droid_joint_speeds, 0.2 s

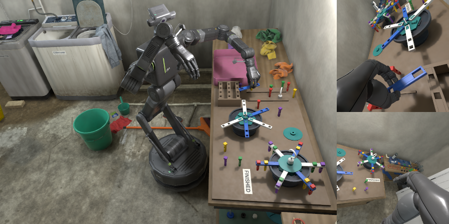R joints 118 45 -59 89 -97 114 -139, 432 -259 601, 0 0 -100, 100 0 0, 96, tips 15 -12 123, 21 106 124, 4 106 125, -13 107 122, -28 104 102. L joints 51 73 -61 101 84 -48 -10, 462 348 147, 0 1 -100, -83 56 1, 16, tips 15 -32 124, 24 -63 125, 6 -63 125, -10 -41 56, -22 -42 51. Torso joints 381. Base. Camera 1181 -1107 1352, -55 51 -66, 74 66 -12

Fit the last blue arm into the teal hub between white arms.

[0.00, 0.00, 0.00, 0.00, 0.00, 0.00, 0.00, 0.00, 0.000, 0.000, 0.000, 0.000, 0.000, 0.000, 0.000, 0.000, 0.000, 0.000, 0.000, 0.000, 0.000, 0.000, 0.000, 0.08, -0.21, -0.01, 0.63, -1.50, -0.49, 2.36, 0.99, 0.000, 0.000, 0.000, 0.000, 0.000, 0.000, 0.000, 0.000, 0.000, 0.002, -0.008, -0.004, 0.000, 0.000, 0.000, 0.000, 0.000, 0.000, 0.00]
